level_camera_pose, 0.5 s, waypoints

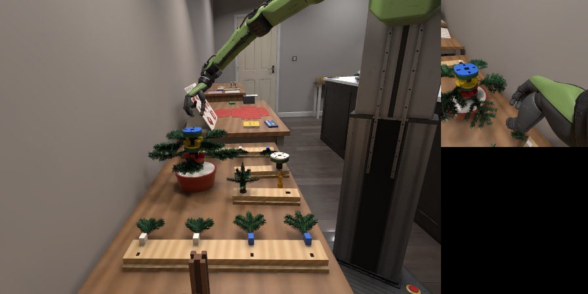R -116 205 1077, 7 96 -26, -92 -4 -39, 27, tips 15 26 124, 24 68 126, 6 67 125, -10 40 66. Base. Camera 1170, -2 32 95, 100 5 0
R471551519507596474408496461027t500500500i500500500m500500500r500500500 B500500500

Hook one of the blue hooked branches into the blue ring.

R471551518507596474408496461026i500499500m501500501r500500499 B500500478
